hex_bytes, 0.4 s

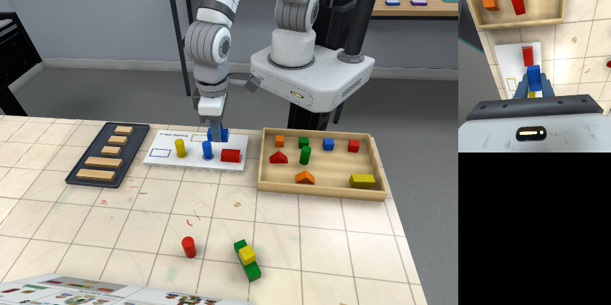R -48 447 517, 0 100 0, -13 1 -99, 24. Base. Camera 566, -3 71 71, 100 4 0

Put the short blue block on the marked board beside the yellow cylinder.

32976A87380F80081DFF8800800800
